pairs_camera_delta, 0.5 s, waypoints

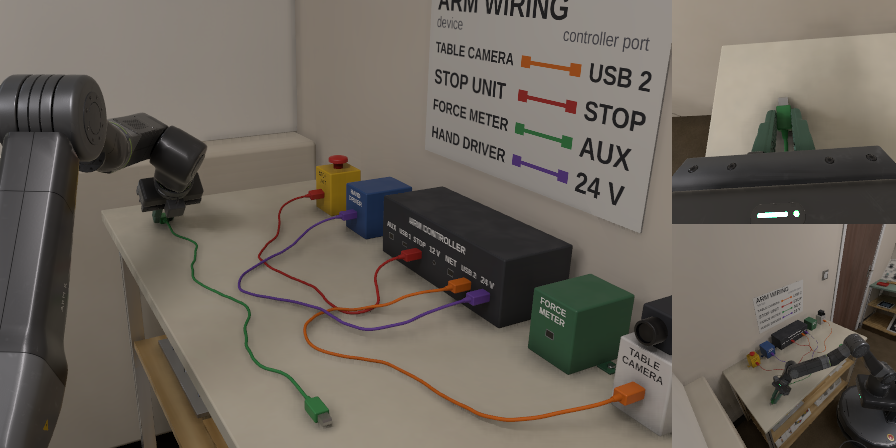R -341 -18 1364, -34 44 83, 88 -17 45, 17. Base. Camera 473, 0 -94 -35

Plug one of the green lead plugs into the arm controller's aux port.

position x=+68 y=-33 z=-56 rotation rx=-0.1 ry=+17.4 rz=+6.6 grip=-17 | base forward=+0 left=+0 turn_left=+0.0
